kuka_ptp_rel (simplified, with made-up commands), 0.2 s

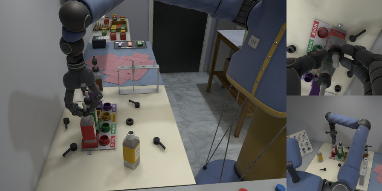R joints 106 16 -108 77 -81 18 144, 885 -34 195, -2 0 -100, 99 11 -2, 25, tips 0 -24 176, 15 23 178, -15 24 177. Torso joints 689. Base. Camera 848 684 710, -22 -80 -55, -96 26 0

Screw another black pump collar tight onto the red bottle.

PTP_REL {A1 0.81, A2 -0.36, A3 -1.75, A4 0.16, A5 1.47, A6 1.16, A7 -0.56}
GRIP(24.5)
SET_thumb({thumb_x 0.0, thumb_y -7.7, thumb_z 2.4})
SET_index({index_x 0.0, index_y 7.6, index_z 1.9})
SET_middle({middle_x 0.0, middle_y 6.7, middle_z 1.7})
